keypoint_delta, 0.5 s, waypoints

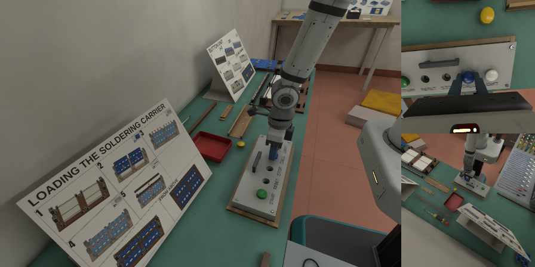R 213 514 537, 0 100 0, 44 0 90, 28. Base. Camera 1370, -4 61 79, 100 6 0

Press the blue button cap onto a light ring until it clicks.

R500511500505499508496499491
